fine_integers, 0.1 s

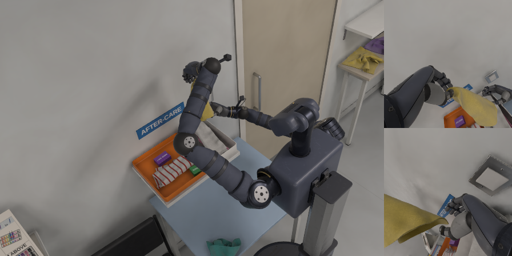R 638 -1 499, -9 97 23, 98 5 17, 40, tips 15 19 124, 21 74 125, 4 74 125, -13 75 121, -27 77 110. L 573 69 793, 28 -2 -96, -96 6 -28, 1, tips 17 -41 122, 21 -58 125, 5 -56 125, -12 -53 122, -27 -55 109. Base. Camera -460 776 1763, 60 -37 -71, -63 -77 -13
63815,-102,49912,-8981,-11709,-13798,3981,1515,1940,12426,2118,7449,12512,353,7394,12529,-1284,7483,12147,-2742,7692,10951,57321,6884,79314,-20056,21403,-3012,58,1731,-4145,12247,2119,-5797,12478,458,-5609,12458,-1249,-5275,12181,-2729,-5544,10935,0,0,0

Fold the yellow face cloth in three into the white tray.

63836,756,50094,-8977,-11714,-13795,3852,1540,2001,12428,2118,7349,12512,356,7399,12525,-1281,7494,12146,-2746,7708,10950,57318,6901,79324,-20055,21405,-3015,0,1656,-4686,12054,2064,-5346,12368,464,-5535,12426,-1250,-5270,12183,-2735,-5538,10936,0,0,1
